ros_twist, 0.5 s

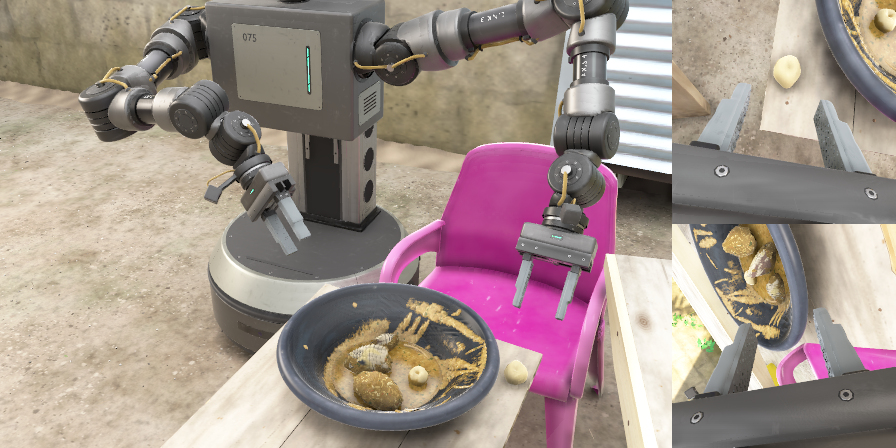R 514 249 555, 29 70 -65, -25 -60 -76, 49. L 451 642 498, 65 -6 -75, -8 -100 0, 55. Camera 1350 746 1101, -79 -40 -47, -44 90 -2

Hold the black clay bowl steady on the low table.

right_twist: {linear: {x: 0.000, y: 0.000, z: -0.001}, angular: {x: 0.00, y: 0.00, z: 0.00}}
right_gripper: {position: 0.049}
left_twist: {linear: {x: -0.001, y: 0.000, z: -0.024}, angular: {x: 0.00, y: 0.00, z: 0.00}}
left_gripper: {position: 0.055}
